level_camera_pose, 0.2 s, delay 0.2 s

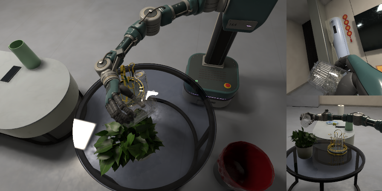R -54 458 248, 76 33 -56, -31 -58 -75, 66, tips 16 4 124, 21 85 125, 4 86 125, -12 86 122, -28 88 108. Camera 808, -6 83 55, 100 7 0
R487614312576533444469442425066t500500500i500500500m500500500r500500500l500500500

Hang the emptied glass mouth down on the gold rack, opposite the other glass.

R474616331581515444456453424052t501545491i500477497m500487498r500494499l500499500
